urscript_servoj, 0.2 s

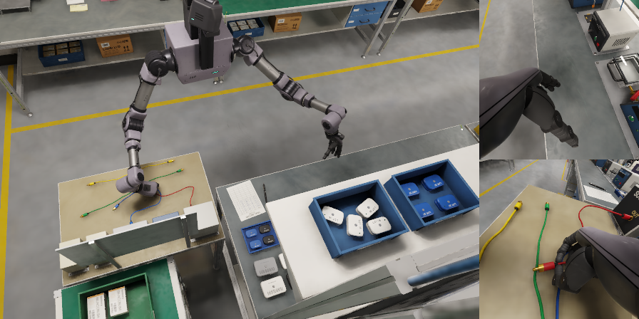R joints 13 33 74 65 -98 -72, 388 -425 -2, -31 -2 -95, 30 95 -12, 0, tips 15 35 108, 21 53 110, 5 43 74, -11 40 66, -27 37 60. L joints 45 37 61 -162 89 -92, 645 510 225, 43 -35 -83, 9 -90 43, 96, tips 15 12 123, 26 -106 124, 5 -106 125, -16 -106 122, -40 -102 103. Torso joints 484. Base. Camera 1203 -380 1561, -45 27 -85, 38 92 9
servoj([0.2305, 0.5756, 1.2951, 1.1323, -1.7180, -1.2546]) # right
rq_move(255) # right
set_thumb([0.015, 0.035, 0.108]) # right
set_index([0.021, 0.053, 0.110]) # right
set_middle([0.005, 0.043, 0.074]) # right
set_ring([-0.011, 0.040, 0.066]) # right
set_little([-0.027, 0.037, 0.060]) # right
servoj([0.7853, 0.6520, 1.0677, -2.8271, 1.5582, -1.6027]) # left
rq_move(0) # left
set_thumb([0.015, 0.012, 0.123]) # left
set_index([0.026, -0.106, 0.124]) # left
set_middle([0.005, -0.106, 0.125]) # left
set_ring([-0.016, -0.106, 0.122]) # left
set_little([-0.040, -0.102, 0.103]) # left
set_torso([0.484])
set_base([0.000, 0.000, 0.0000])

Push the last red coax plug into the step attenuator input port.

servoj([0.2295, 0.5766, 1.2982, 1.1350, -1.7192, -1.2522]) # right
set_thumb([0.015, 0.035, 0.109]) # right
set_index([0.020, 0.049, 0.109]) # right
set_index([0.026, -0.105, 0.124]) # left
set_base([0.000, 0.000, 0.0001])
